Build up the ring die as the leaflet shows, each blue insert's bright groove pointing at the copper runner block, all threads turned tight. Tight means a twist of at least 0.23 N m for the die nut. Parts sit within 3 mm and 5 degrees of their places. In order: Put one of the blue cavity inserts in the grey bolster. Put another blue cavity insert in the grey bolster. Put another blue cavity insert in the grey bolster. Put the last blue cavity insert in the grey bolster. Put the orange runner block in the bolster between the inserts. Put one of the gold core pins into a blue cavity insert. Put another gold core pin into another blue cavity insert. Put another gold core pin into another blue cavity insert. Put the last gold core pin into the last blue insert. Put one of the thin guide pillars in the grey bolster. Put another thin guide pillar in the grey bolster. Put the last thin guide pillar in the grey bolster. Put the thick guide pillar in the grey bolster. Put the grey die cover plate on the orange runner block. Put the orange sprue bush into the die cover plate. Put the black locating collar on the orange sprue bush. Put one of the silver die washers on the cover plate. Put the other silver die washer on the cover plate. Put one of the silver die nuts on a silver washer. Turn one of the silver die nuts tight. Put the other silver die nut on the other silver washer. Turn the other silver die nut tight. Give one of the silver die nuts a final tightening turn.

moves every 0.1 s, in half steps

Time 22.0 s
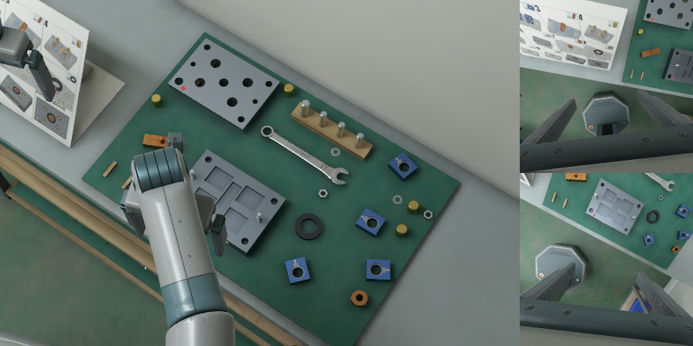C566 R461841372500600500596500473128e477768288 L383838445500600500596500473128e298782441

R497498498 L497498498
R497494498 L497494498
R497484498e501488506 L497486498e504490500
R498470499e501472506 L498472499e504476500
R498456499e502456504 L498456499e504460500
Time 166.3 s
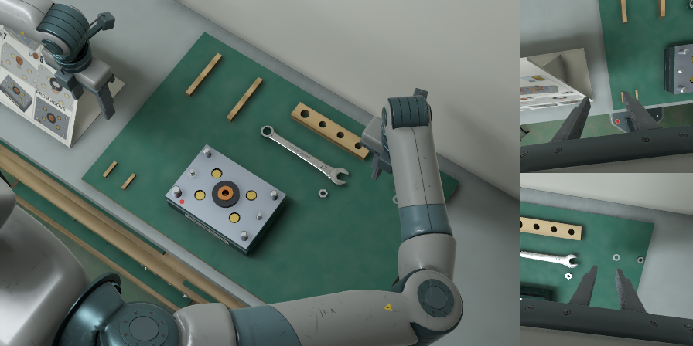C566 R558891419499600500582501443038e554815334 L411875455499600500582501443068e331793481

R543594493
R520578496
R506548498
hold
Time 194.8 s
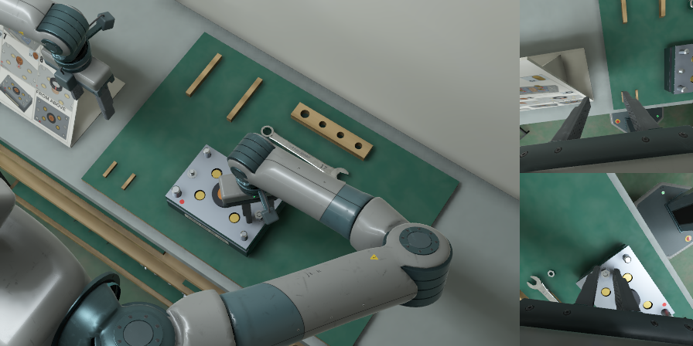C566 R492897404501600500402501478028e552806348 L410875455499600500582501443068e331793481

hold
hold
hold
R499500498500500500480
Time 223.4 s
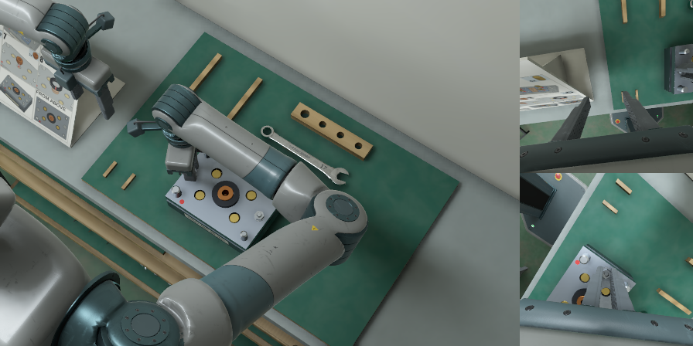C566 R458897428500600500523500597016e523833373 L410875455499600500582500443068e331793481

R500498497500650500500
R500498497500648500500
R500498497500648500500
R500498497500648500500
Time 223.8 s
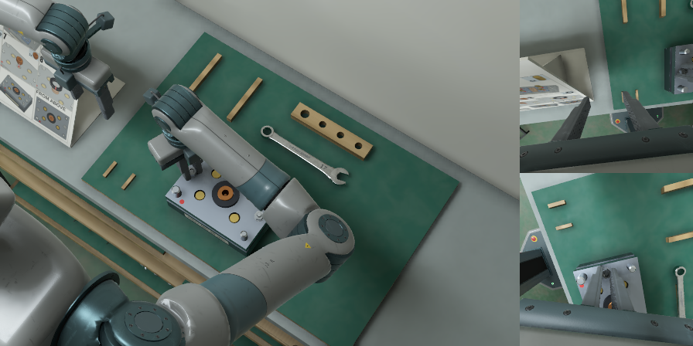C566 R458897428500600500589500545016e518843369 L410875455499600500582500443068e331793481

R500498497500648500500
R500498497500650500500
R500498497500650500500
R500498497500648500500
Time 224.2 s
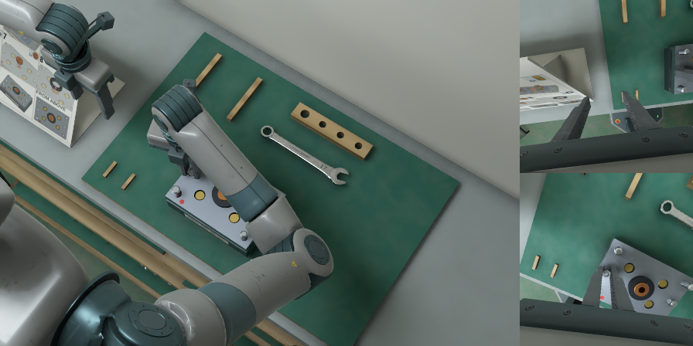C566 R458897428500600501592500461016e509854364 L410875455499600500582500443068e331793481

R500498497500646500500e449544482
R500498497500644500500e470524491
R500498497500644500500e489508499
R501498494500640500500e498500501
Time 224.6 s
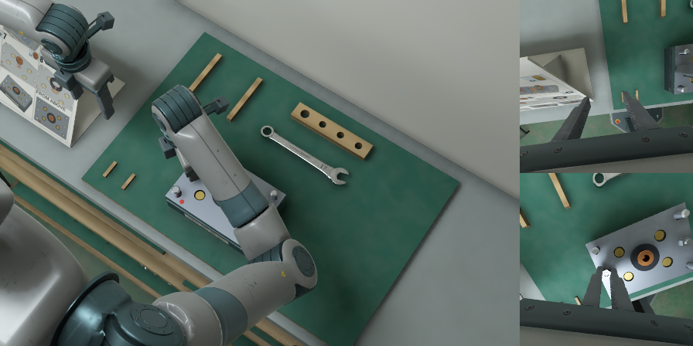C566 R458897428500600500531500405016e503860362 L410875455499600500582500443068e332793481

R499498496500604500500e503498503
R500498497500560500500
hold
hold
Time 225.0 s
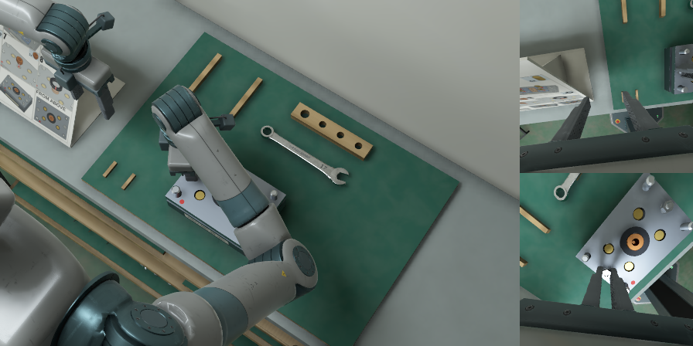C566 R458897428500600500496500400016e503860362 L410875455499600500582500443068e332793481

R500498497
hold
R500498497500500500512
Re509492505
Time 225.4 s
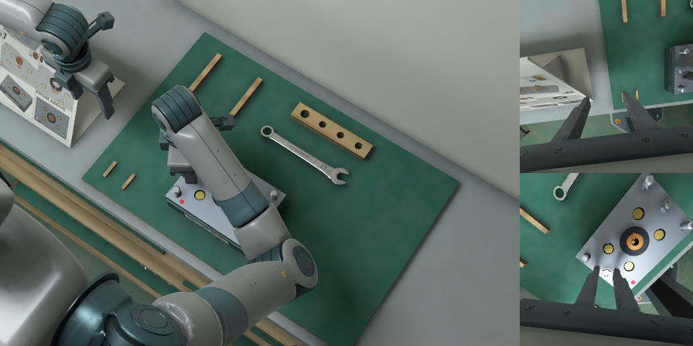C566 R458897428500600500495500400028e503860362 L410875455499600500582500443068e332793481

hold
hold
R500498497500482500500e529472513
R500498497500440500500e561436527
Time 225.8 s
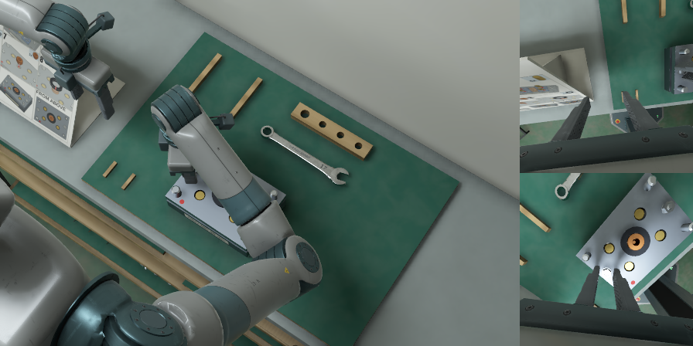C566 R458897428501600500501500400028e505858363 L410875455499600500582500443068e332793481

R500498497500396500500
R502498496498368501500e568420532
R500498497498356501500
R500496497498352501500
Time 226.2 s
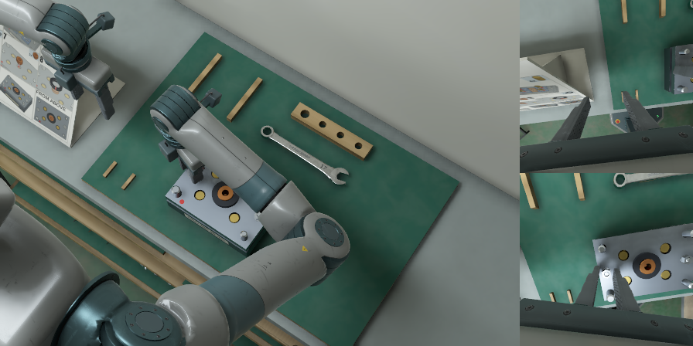C566 R458897428501600501560500420028e516846368 L410875455499600500582501443068e332793481

R500498497498352501500
R500498497498352501500
R499498498500352503500
R499498498500352503500
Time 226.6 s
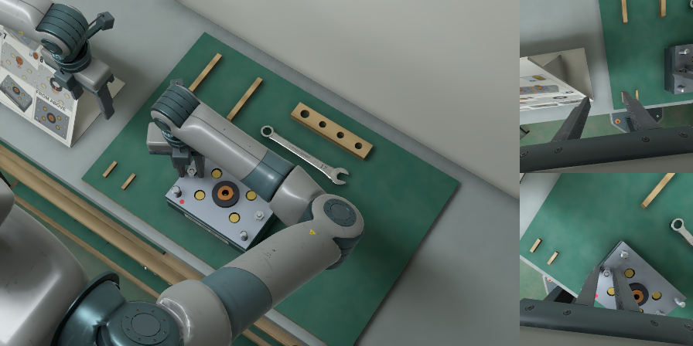C566 R458897428500600500600500506028e522836372 L410875455499600500582500443068e331793481

R500498497498352501500e524438527
R499498496500352500500
R499496496500352500500
R499496496501350502500
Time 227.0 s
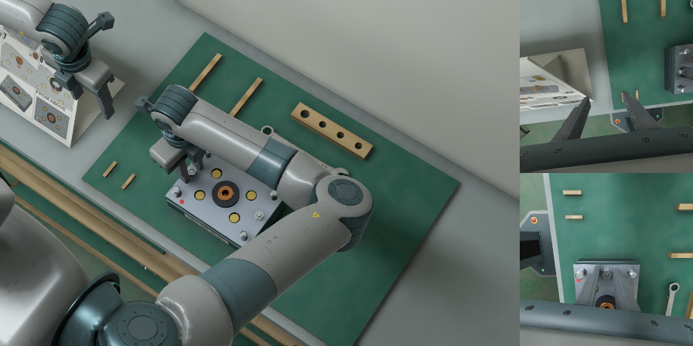C566 R458897428500600500560500580028e525826376 L410875455499600500582500443068e332793481

R499498496498350501500
R502498496498350501500
R502498496500352500500
R502498496501352502500
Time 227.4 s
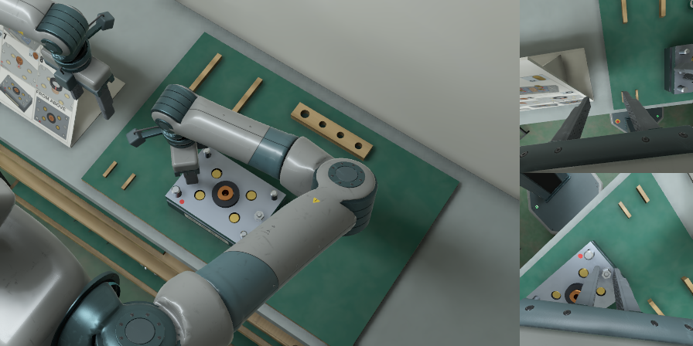C566 R458897427500600500477500597028e527817380 L410875455499600500582500443068e331793481

R500498497501352502500e504448520
R500498497500352500500
R500496497500350500500
R502498496500350500500
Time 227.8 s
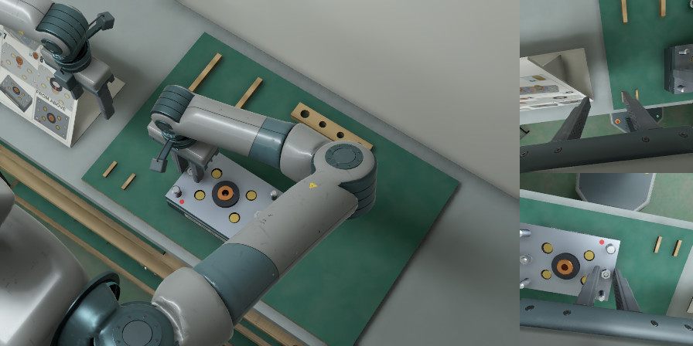C566 R458897427501600500411501545028e527809384 L410875455499600500582501443068e331793481

R503498497498350501500
R503498497498352501500
R502498499500366503500
R500498497501410502500
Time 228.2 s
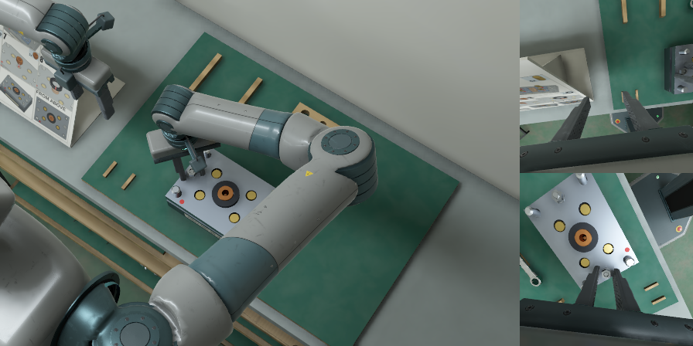C566 R458897427500600500406500465028e527802386 L410875455499600500582500443068e332793481

R500498497500454500500
hold
hold
hold
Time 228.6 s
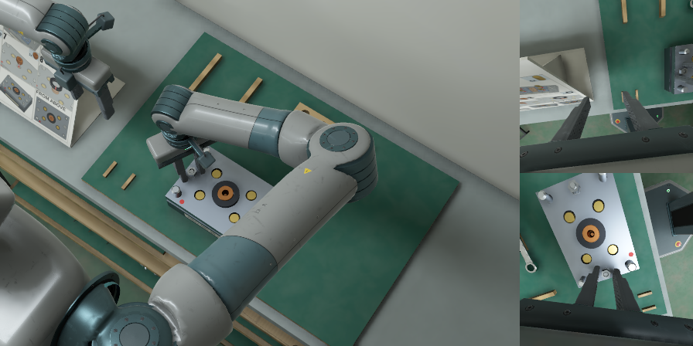C566 R458897427501600499411500454028e526800387 L410875455499600500582500443068e332793481

R500498497501500502480
hold
hold
hold
R500498497500502500500
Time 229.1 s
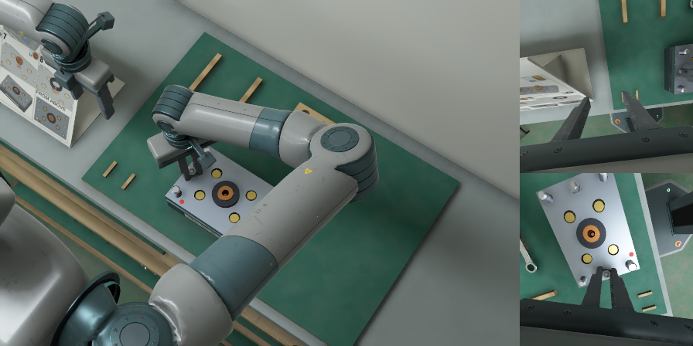C566 R458897427500600500411500454016e527800387 L410875455499600500582500443068e331793481

R499498496500536500500
R499498496500582500500
R497498497500622500500
R497498497500640500500e503538485
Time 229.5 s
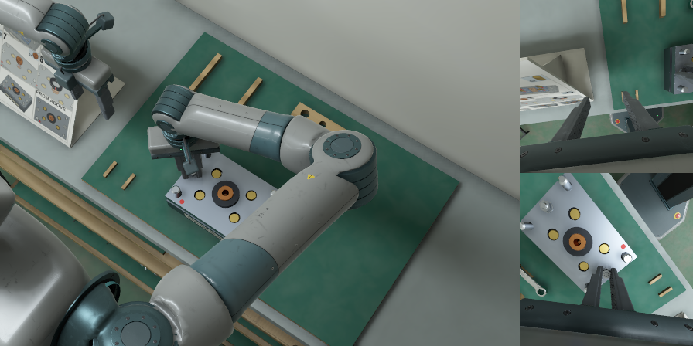C566 R458897427500600499400500499016e527804386 L410875455499600500582500443068e331793481

R497498497500648500500
R497498497500648500500
R499498498500650500500
R499498498500650500500
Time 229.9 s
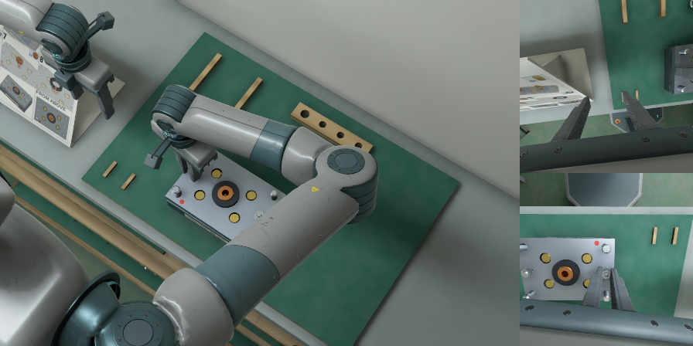C566 R458897428500600500435500576016e527811382 L410875455499600500582500443068e331793481

R499498498500650500500
R499498498500650500500e496544483
R500498497499648498500
R500498497500648500500
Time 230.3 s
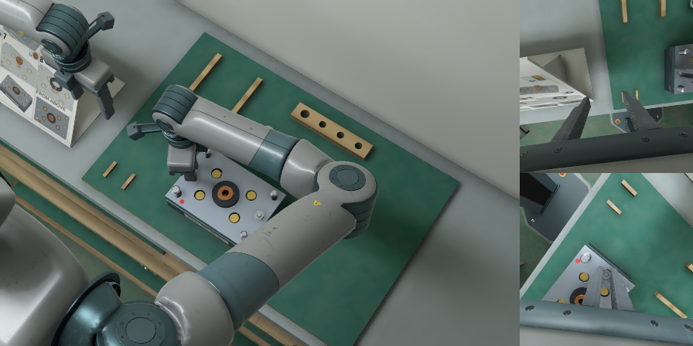C566 R458897428500600500516500599016e527818379 L410875455499600500582500443068e331793481

R500498497500650500500
R500498497500650500500
R500498497500650500500
R500498497500648500500
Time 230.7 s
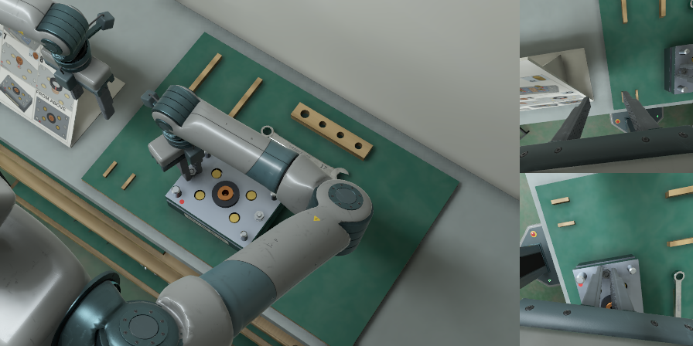C566 R458897428500600501586500551016e525828375 L410875455499600500582500443068e331793481

R500498497500648500500
R500498497500648500500e477554478
R500498497500650500500
R500498497500650500500
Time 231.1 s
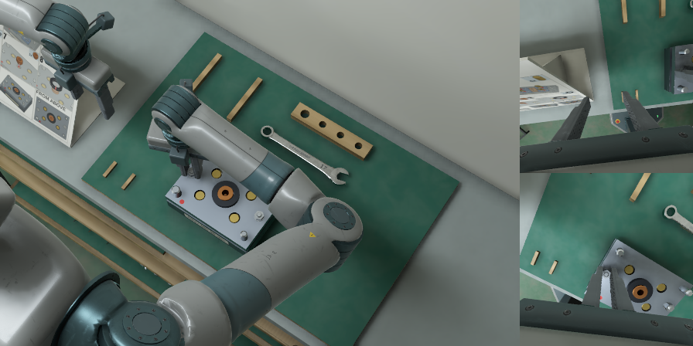C566 R458897428500600501594500467016e521837371 L410875455499600500582500443068e331793481

R501498494500650500500
R499498496500648500500e463560476
R499498496500648500500
R499498496500648500500
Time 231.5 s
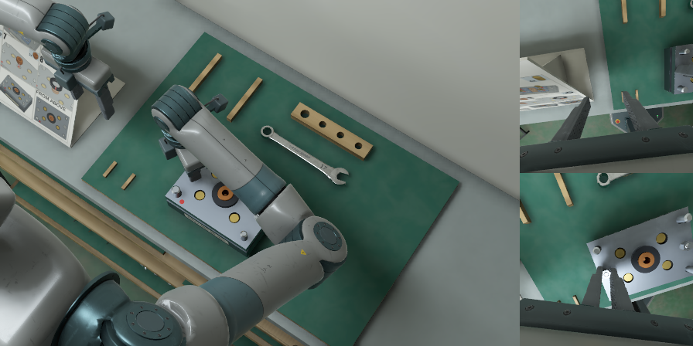C566 R458897428501600500535500406016e515848367 L410875455499600500582500443068e331793481

R499498496500616500500
R499498496500568500500
hold
hold
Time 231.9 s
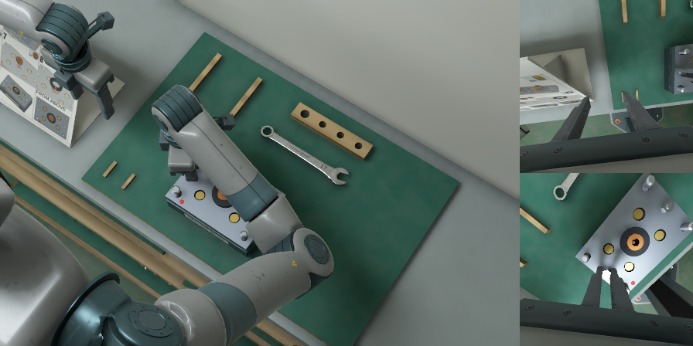C566 R458897428501600500496500400016e509854364 L410875455499600500582500443068e331793481

hold
hold
R499498496500500500512
hold
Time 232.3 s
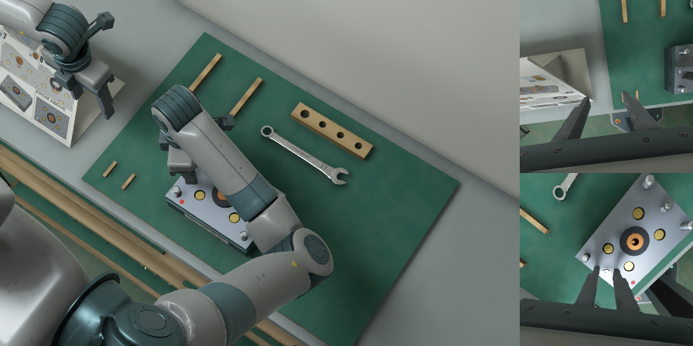C566 R458897428500600500495500400028e509854364 L410875455499600500582500443068e332793481

R500498497
hold
R502498499500484500500
R502498499500442500500e526468512
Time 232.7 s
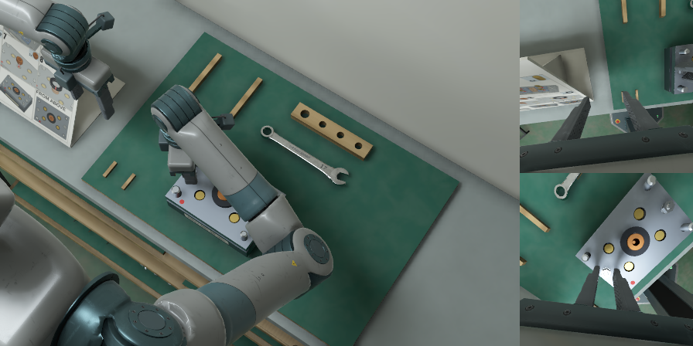C566 R458897428500600500497500400028e509854364 L410875455499600500582500443068e332793481

R502498499500396500500
R502498499501368502500
R499498498500356503500
R499498498500352503500
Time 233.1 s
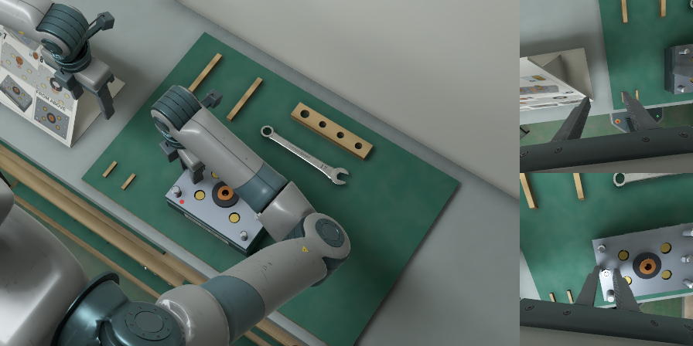C566 R458897428500600500568500427028e516846368 L410875455499600500582501443068e332793481

R500496497500352500500e540434529
R500498497500352500500
R500496497500352500500
R500498497498350501500
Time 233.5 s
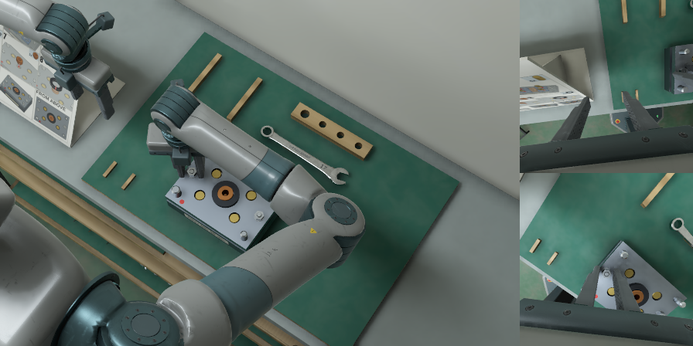C566 R458897428500600501600499505028e522835372 L410875455499600500582500443068e331793481

R500498497498350501500
R499498496498352501500
R499498496500352503500
R499498496501352502500e513442523
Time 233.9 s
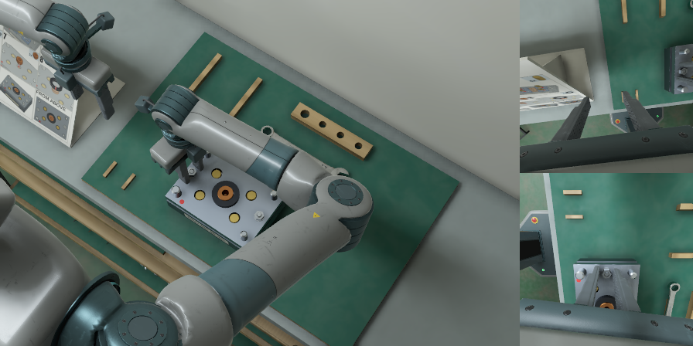C566 R458897428500600500560500580028e525826376 L410875455499600500582500443068e332793481

R500498497501352502500
R500496497500350500500
R500498497500350500500
R500498497500350500500
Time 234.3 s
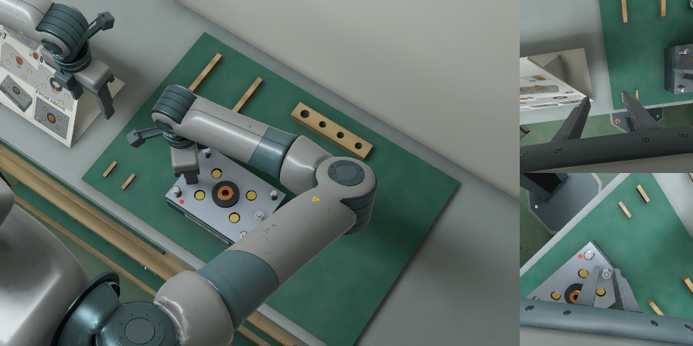C566 R458897428500600500477500597028e527816380 L410875455499600500582501443068e332793481

R500498497500352500500
R502496496498352501500
R502496496498352501500
R503498497500352503500
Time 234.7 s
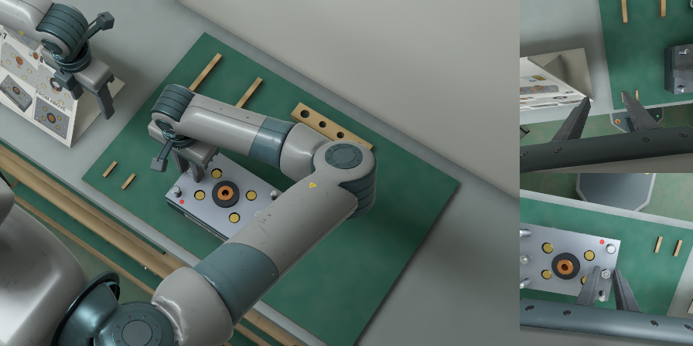C566 R458897427500600499416501555028e527809384 L410875455499600500582501443068e332793481

R502498496501352502500
R500498497501350502500e495454519
R500498497500364500500
R500498497500408500500
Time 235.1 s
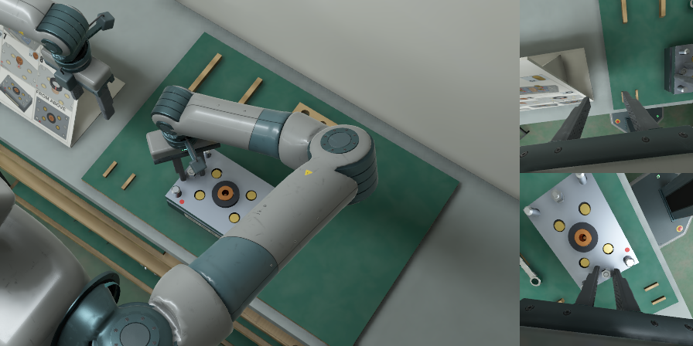C566 R458897427501600500406501465028e526801387 L410875455499600500582501443068e332793481

hold
hold
hold
hold
